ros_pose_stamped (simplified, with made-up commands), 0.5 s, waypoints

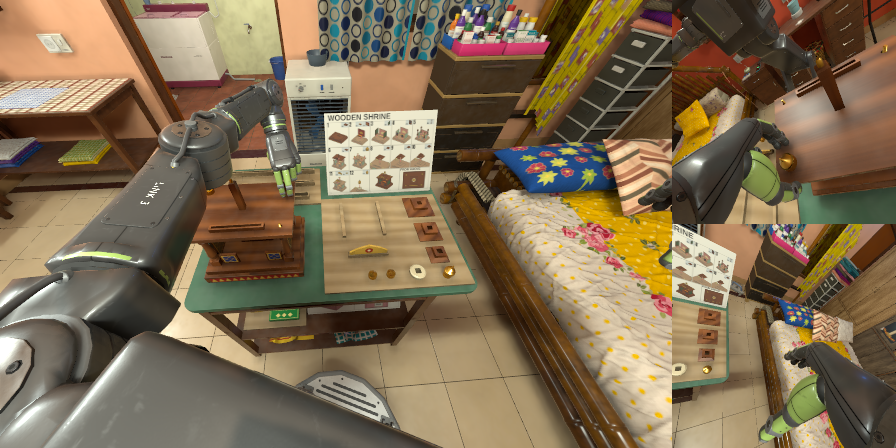R 409 -321 1182, 0 0 -100, 96 -26 0, 96, tips 15 -12 123, 21 106 124, 4 106 125, -13 107 122, -28 104 102. L 536 325 979, 0 0 -100, 79 62 0, 57, tips 15 -11 124, 23 -82 126, 6 -85 125, -10 -40 64, -21 -39 58. Base. Head 18 50. Camera 97 23 1417, 61 20 -77, 31 -95 0
right_pose: {position: {x: 0.4094, y: -0.3210, z: 1.1822}, orientation: {x: -0.795, y: -0.607, z: 0.001, w: 0.002}}
right_gripper: {position: 0.0960}
right_thumb: {thumb_x: 0.0149, thumb_y: -0.0120, thumb_z: 0.1231}
right_index: {index_x: 0.0211, index_y: 0.1057, index_z: 0.1242}
right_middle: {middle_x: 0.0039, middle_y: 0.1063, middle_z: 0.1253}
right_ring: {ring_x: -0.0125, ring_y: 0.1067, ring_z: 0.1216}
right_little: {little_x: -0.0281, little_y: 0.1044, little_z: 0.1022}
left_pose: {position: {x: 0.5362, y: 0.3247, z: 0.9791}, orientation: {x: -0.437, y: -0.900, z: -0.001, w: 0.001}}
left_gripper: {position: 0.0572}
left_thumb: {thumb_x: 0.0153, thumb_y: -0.0115, thumb_z: 0.1244}
left_index: {index_x: 0.0235, index_y: -0.0821, index_z: 0.1256}
left_middle: {middle_x: 0.0060, middle_y: -0.0853, middle_z: 0.1250}
left_ring: {ring_x: -0.0100, ring_y: -0.0402, ring_z: 0.0636}
left_little: {little_x: -0.0213, little_y: -0.0394, little_z: 0.0581}
base: {forward: 0.0000, left: 0.0000, turn_left: 0.000}
head: {pan: 0.314, tilt: 0.874}

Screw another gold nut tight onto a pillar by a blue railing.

right_pose: {position: {x: 0.4093, y: -0.3207, z: 1.1823}, orientation: {x: -0.795, y: -0.607, z: 0.001, w: 0.002}}
left_pose: {position: {x: 0.5328, y: 0.3271, z: 1.0119}, orientation: {x: -0.199, y: -0.980, z: 0.001, w: 0.002}}
left_gripper: {position: 0.0555}
left_thumb: {thumb_x: 0.0155, thumb_y: -0.0107, thumb_z: 0.1243}
left_index: {index_x: 0.0236, index_y: -0.0824, index_z: 0.1257}
left_middle: {middle_x: 0.0060, middle_y: -0.0831, middle_z: 0.1254}
left_ring: {ring_x: -0.0100, ring_y: -0.0402, ring_z: 0.0658}
left_little: {little_x: -0.0214, little_y: -0.0396, little_z: 0.0593}
head: {pan: 0.314, tilt: 0.873}
